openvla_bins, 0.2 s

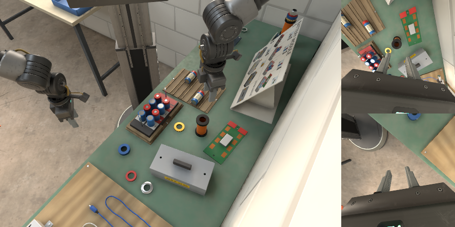R -369 25 916, 4 57 82, 25 79 -57, 37. L 134 -71 822, 4 57 82, 24 79 -56, 41. Base. Camera 1708, -4 -57 -82

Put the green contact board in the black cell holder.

128 128 128 128 128 128 86 128 128 128 128 128 128 94 128 128 128
